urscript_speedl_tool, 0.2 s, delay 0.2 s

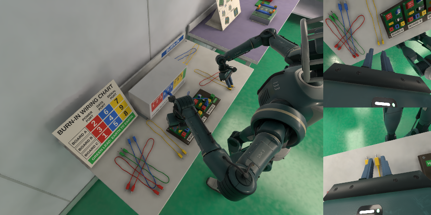R 503 1005 893, 49 80 -36, -60 0 -80, 22. L 83 765 413, -3 100 8, 97 1 24, 22. Base. Camera 1055, 1 82 57, 100 -1 0

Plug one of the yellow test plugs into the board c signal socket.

speedl(in_tool([-0.027, -0.003, 0.032, 0.00, 0.00, 0.00]), a=5) # right
rq_move(204) # right
speedl(in_tool([0.000, 0.000, 0.000, 0.00, 0.00, 0.00]), a=5) # left
rq_move(203) # left
set_base([0.000, 0.000, 0.00])
